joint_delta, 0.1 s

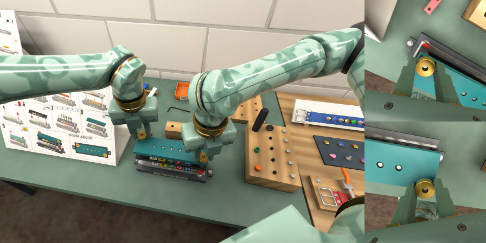R joints 100 47 -102 137 116 -98 -51, 322 -167 130, -1 1 -100, -17 -99 0, 27. L joints 105 4 -106 85 -107 90 36, 455 -33 132, 0 0 -100, -27 -96 0, 27. Torso joints 351. Base. Head -22 49. Camera 134 -30 525, 61 -25 -75, -38 -93 0

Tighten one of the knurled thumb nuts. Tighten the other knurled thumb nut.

R525499472500491529722473 L511497485501520483265473 B500500500 E499500
